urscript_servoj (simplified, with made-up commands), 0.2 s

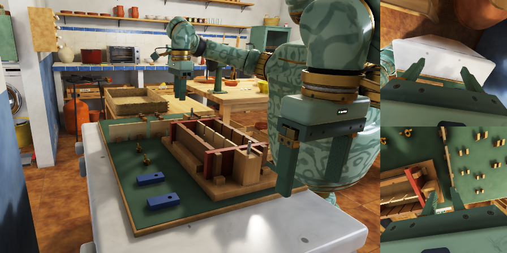R joints 119 43 -90 106 -116 121 18, 485 -188 168, -1 0 -100, 9 -100 0, 32. L joints 114 71 -83 104 149 -135 1, 468 393 166, -1 0 -100, 100 9 -1, 88. Torso joints 234. Base. Camera 741 632 347, -32 -89 -32, -94 33 4
right: servoj([2.0719, 0.7470, -1.5640, 1.8517, -2.0272, 2.1044, 0.3133])
right: rq_move(180)
left: servoj([1.9902, 1.2311, -1.4525, 1.8134, 2.5982, -2.3605, 0.0122])
left: rq_move(51)
set_torso([0.234])
set_base([0.000, 0.000, 0.0000])

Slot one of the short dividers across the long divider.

right: servoj([2.0069, 0.8154, -1.5951, 1.8728, -2.0663, 2.0352, 0.2920])
set_base([0.000, 0.000, -0.0002])
